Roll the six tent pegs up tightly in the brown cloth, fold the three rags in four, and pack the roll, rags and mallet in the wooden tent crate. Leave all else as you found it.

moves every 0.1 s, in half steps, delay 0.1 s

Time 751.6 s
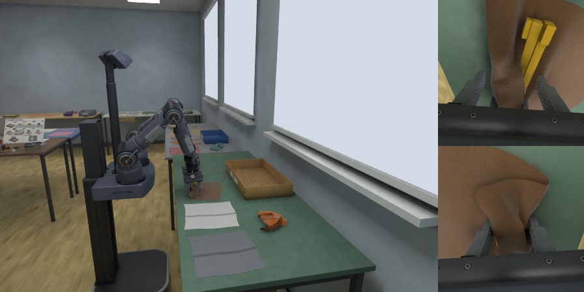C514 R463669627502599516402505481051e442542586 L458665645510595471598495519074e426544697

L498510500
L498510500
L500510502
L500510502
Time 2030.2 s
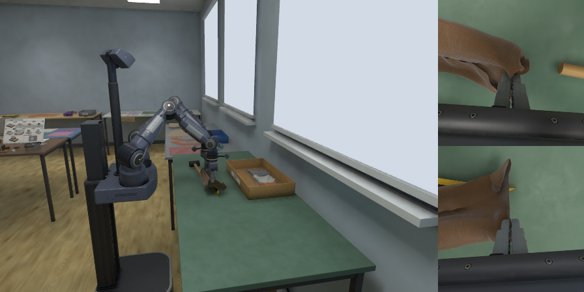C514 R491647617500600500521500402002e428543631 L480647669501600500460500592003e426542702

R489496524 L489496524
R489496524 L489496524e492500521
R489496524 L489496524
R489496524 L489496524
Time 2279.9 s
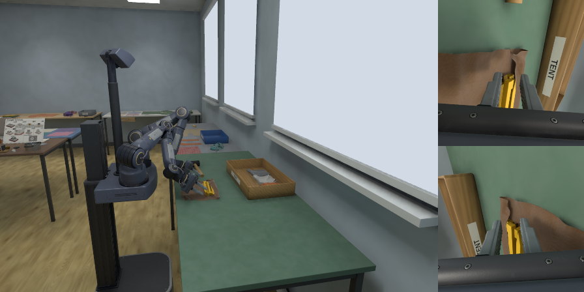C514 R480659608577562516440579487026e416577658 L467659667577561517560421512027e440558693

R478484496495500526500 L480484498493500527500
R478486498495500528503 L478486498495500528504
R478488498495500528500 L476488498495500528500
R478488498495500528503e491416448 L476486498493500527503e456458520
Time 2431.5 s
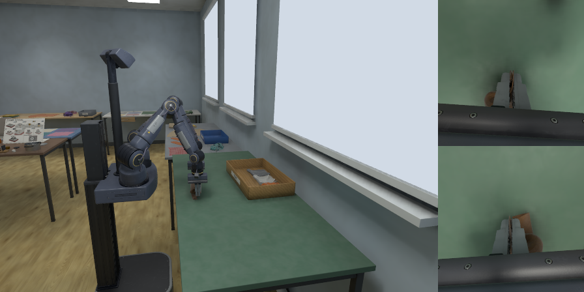C514 R470665608500600500401500487003e431541626 L463665666500600499599500512004e427539686

R498474500 L498474500
R498470500 L498468498
R498472500 L498472500
R498472500 L500474500
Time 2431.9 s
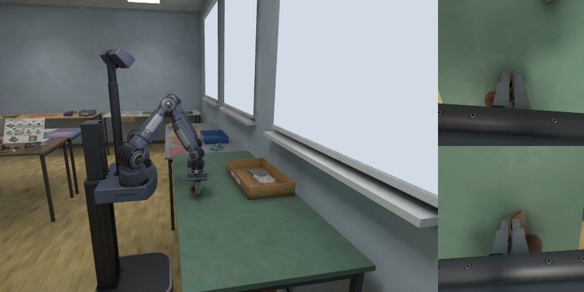C514 R470660608500600500401500487003e428539626 L463660666500600499599500512004e425537687

R498474500 L498474500
R498484500 L498482500
hold
hold
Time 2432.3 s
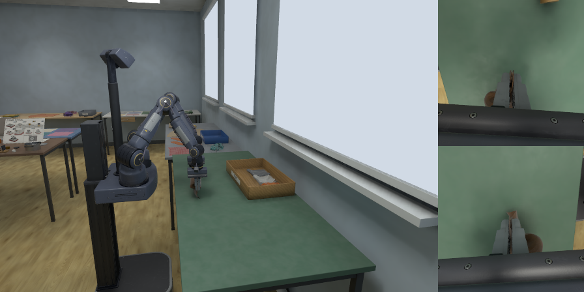C514 R470656608500600500401500487003e424537626 L463656666500600499599500512004e422534688

R498498498
hold
B501500500
B509500500
B523500500
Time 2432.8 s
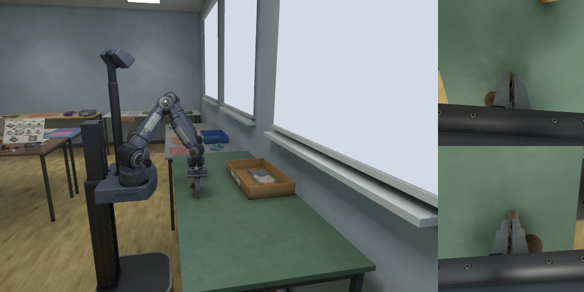C514 R470656608500600500401500487003e424536626 L463656666500600499599500512004e422534688

B538499501
B549499501
B552499501
B545499500
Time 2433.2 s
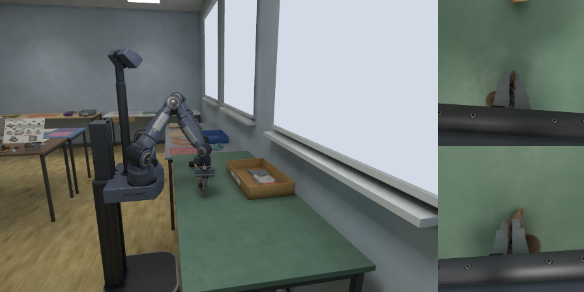C514 R484656610500600500401500487003e439537629 L477656669500600499599500513004e436534691

B534499500
B519500500
hold
hold
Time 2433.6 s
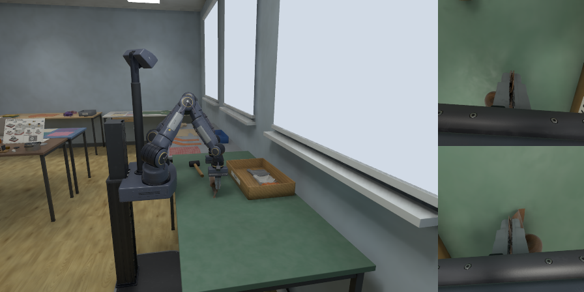C514 R500656613500600500401500487003e453536631 L492657671499600499599501513004e451534693

hold
hold
hold
hold
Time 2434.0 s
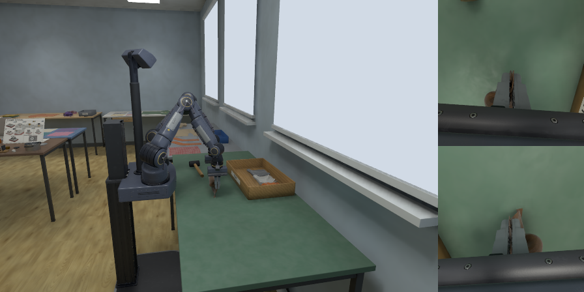C514 R499656613500600500401500487003e453536632 L491656671500600499599500513004e451534693

hold
hold
hold
R500498500 L500498500
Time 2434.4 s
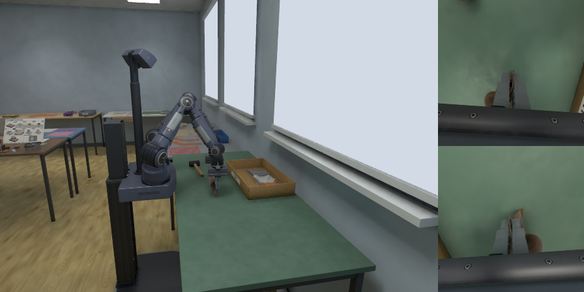C514 R499656613500600500401500487003e453536632 L492656671500600499599500513004e451534693

R506492501 L506492501
R514486503 L512486502500498500500
R518484503500498500500 L516484503
R518484503 L514484503
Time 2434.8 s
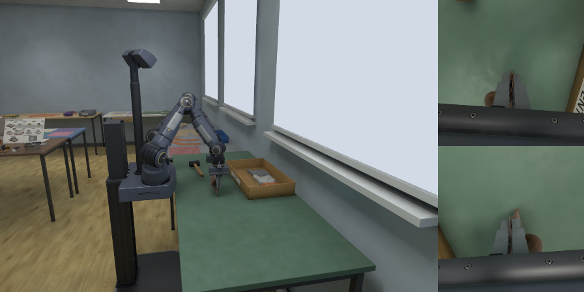C514 R501655614500600500401500487003e453537632 L494655672500600499599500513004e451534694

R520484504 L514484503
R518484503 L516482503500498500500
R518484503500498500500 L516484503
R518484503 L516484503502498500500
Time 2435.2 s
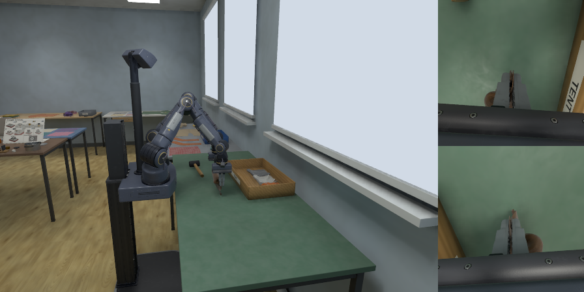C514 R505652614500600500401500486003e453537632 L497651673500600499599500514004e450534695

R520484504 L513484504
R520484504 L516484503500498498500
R520486504500498500500 L516486503
R520490504 L518490503500498500500
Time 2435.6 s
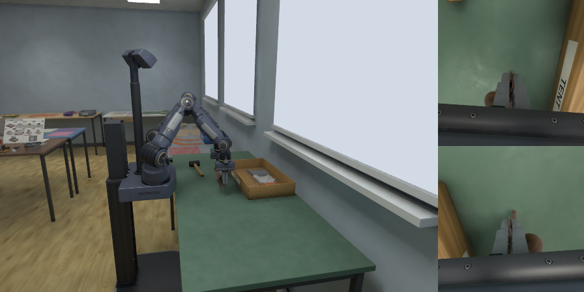C514 R510648615500600500401500485003e454538633 L501649673500600500599500515004e450534695

R522492504500498500500 L520492504500498500500
R522494504 L522492504500496500500
R521494506500498498500 L520492504
R521494506500496498500 L518492503500498500500
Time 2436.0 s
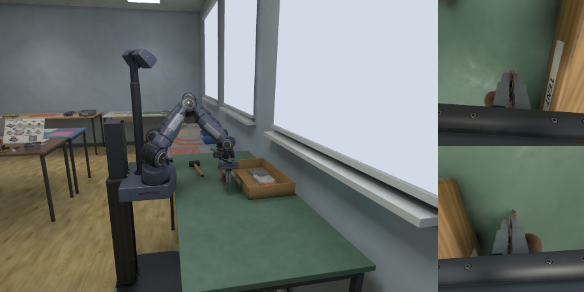C514 R515647616500600500401500484003e456539633 L506647674500600500598500517004e451535696

R522492504 L518492503500498500500
R522492504 L520492504500498500500
R524492504500498500500 L522494504500498498500
R522494504 L520496504500498498500
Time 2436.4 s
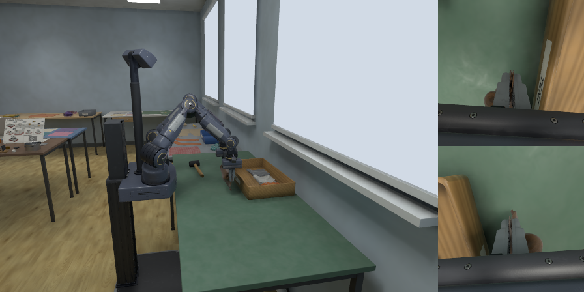C514 R520646617500600500402500482003e458541633 L510646675500600500598500519004e453537696

R522496504502498500500 L519496506500498500500
R521498506502498500500 L520496504500498500500
R523498506 L520498504
R524498504 L520498504500498500500
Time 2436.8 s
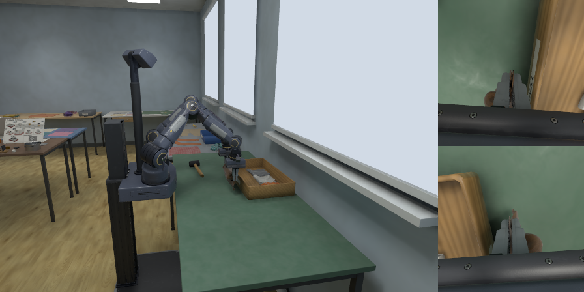C514 R525646619500600500402500480003e461543633 L515645676500600500598500520004e455539696

R524498504500498500500 L522498504
R522498504 L520498504
R522498504 L520498504
R522496504500498498500 L520498504500498500500
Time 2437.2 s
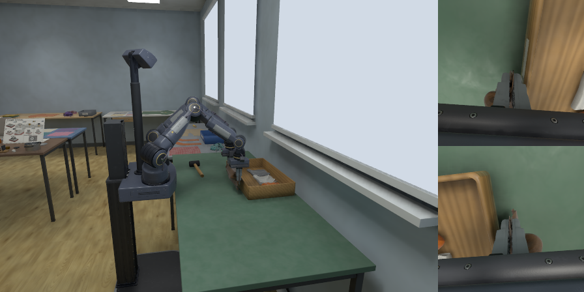C514 R531646620499600500402500479003e464546633 L520645677500600500598500521004e457541696

R524498504 L519498506
R522498504 L520498504
R521498506 L520498504500498498500
R524498504500498500500 L520498504
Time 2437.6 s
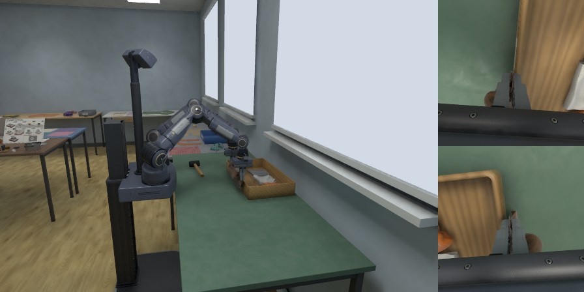C514 R536646621500600500402500479003e467549632 L524645678500600500598500522004e460544696

R524498504 L520498504
R524498504 L522498504
R524498504 L520498504
R521498506 L520498504
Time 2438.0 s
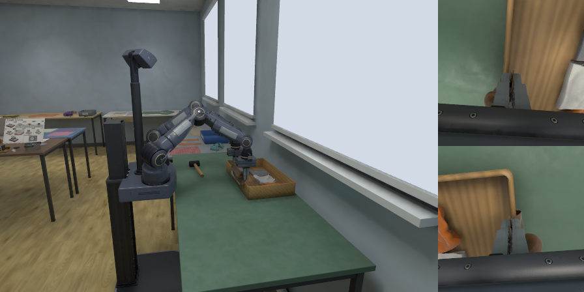C514 R541646622500600500402500478003e470552632 L529646679500600500598500522004e462547695

R521498506 L519498506
R522500504 L519500506
R522500504 L522498504
R522498504 L520498504
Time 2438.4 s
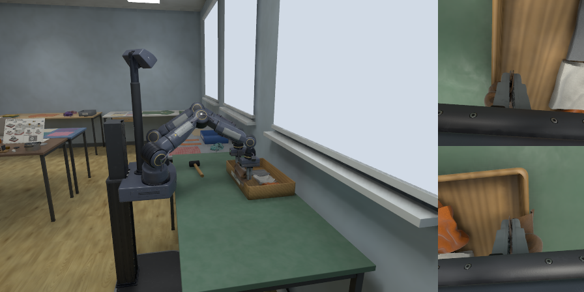C514 R546646623500600500403500478003e474556631 L534646680500600500597500522004e465551695

R524498504 L520498504
R522498504 L518498503
R512498502 L510498502
L502498500
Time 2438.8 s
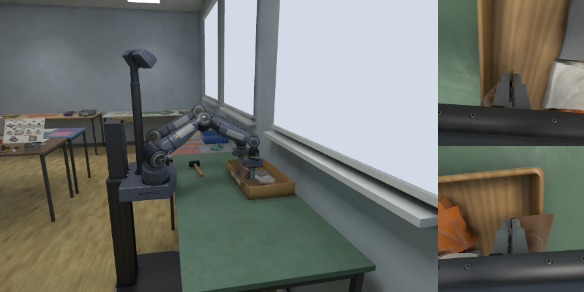C514 R552646624500600500403500478003e477560629 L538646681500600500598500522004e467554694

L498498500
hold
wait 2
R500498500
R500496500 L498496500
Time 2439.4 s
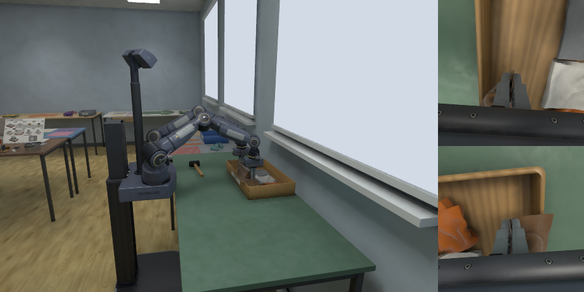C514 R551646624500600500402500478003e477560629 L538646681500600500598500522004e467555694

hold
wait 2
R498500500 L498500498
R498504500500498500500 L496504497500498500500
R500508500 L494508499
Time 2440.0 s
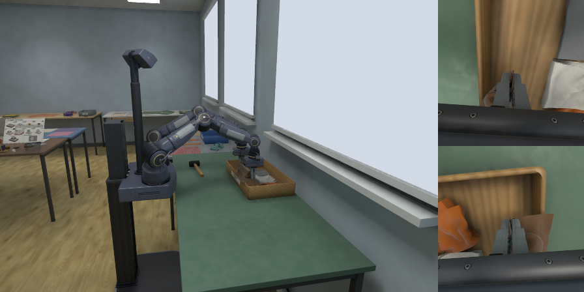C514 R552646624500600500403500478003e478560629 L539646681500600500598500522004e467555694

R500510500500498500500 L494510499498498500500
R500510500500498500500 L496510499498496500500
R498510500500496500500 L496510499
R498508500 L494508499500498500500
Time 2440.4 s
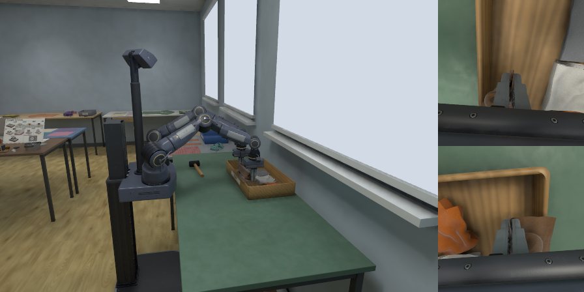C514 R552648624500600500403500476003e479562629 L538648681500600500597500524004e468556694

R498508500 L496508499500498500500
R498510500 L498508500
R498510500 L498510500
R498510500 L496510499
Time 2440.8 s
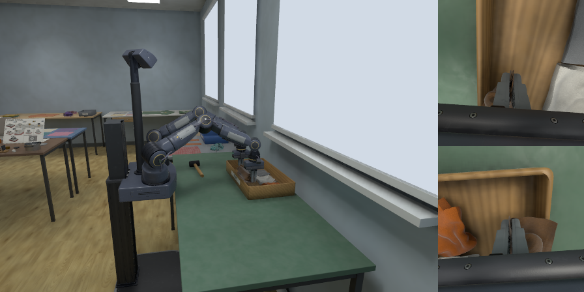C514 R552651624500600500403500475003e479563629 L538650681500600500597500525004e468557694

R498508500 L496510499
R498508500 L496508499
R498508500 L498508500
R498510500 L498510500
